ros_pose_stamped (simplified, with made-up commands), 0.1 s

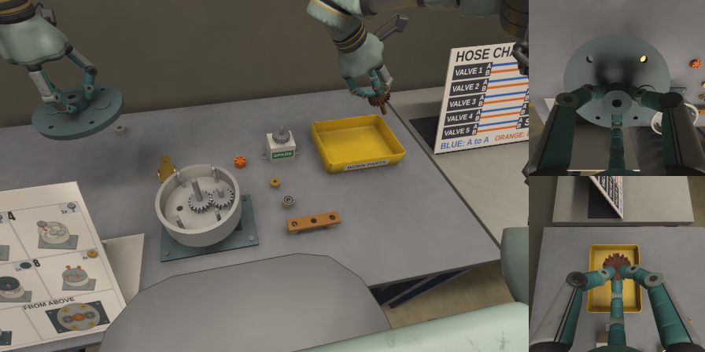R 580 -371 212, 0 -61 -79, -87 40 -30, 5, tips 0 -11 146, 10 6 147, -8 5 146. L 589 274 261, 0 0 -100, 50 -87 0, 33, tips 0 25 145, 22 -12 146, -21 -12 146. Camera 102 -14 569, 60 -11 -79, -18 -98 0
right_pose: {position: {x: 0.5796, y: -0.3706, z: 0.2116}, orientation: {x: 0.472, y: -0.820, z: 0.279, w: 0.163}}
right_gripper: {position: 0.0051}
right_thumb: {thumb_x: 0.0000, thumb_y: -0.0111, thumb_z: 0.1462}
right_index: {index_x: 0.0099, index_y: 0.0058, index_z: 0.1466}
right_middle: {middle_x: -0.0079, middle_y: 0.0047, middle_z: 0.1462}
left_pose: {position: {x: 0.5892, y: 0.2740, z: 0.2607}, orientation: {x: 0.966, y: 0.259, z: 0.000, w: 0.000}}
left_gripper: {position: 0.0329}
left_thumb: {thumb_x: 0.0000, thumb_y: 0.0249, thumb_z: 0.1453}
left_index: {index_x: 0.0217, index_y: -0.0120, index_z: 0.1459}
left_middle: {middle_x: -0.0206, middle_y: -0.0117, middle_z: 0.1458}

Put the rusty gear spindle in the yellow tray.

right_pose: {position: {x: 0.5841, y: -0.3830, z: 0.1566}, orientation: {x: 0.469, y: -0.808, z: 0.310, w: 0.177}}
right_gripper: {position: 0.0151}
right_thumb: {thumb_x: 0.0000, thumb_y: 0.0086, thumb_z: 0.1345}
right_index: {index_x: -0.0153, index_y: -0.0110, index_z: 0.1266}
right_middle: {middle_x: 0.0163, middle_y: -0.0092, middle_z: 0.1279}
left_pose: {position: {x: 0.5888, y: 0.2740, z: 0.2628}, orientation: {x: 0.966, y: 0.260, z: 0.001, w: 0.000}}
left_gripper: {position: 0.0184}
left_thumb: {thumb_x: 0.0020, thumb_y: -0.0031, thumb_z: 0.1303}
left_index: {index_x: -0.0133, index_y: 0.0115, index_z: 0.1174}
left_middle: {middle_x: 0.0074, middle_y: 0.0033, middle_z: 0.1278}
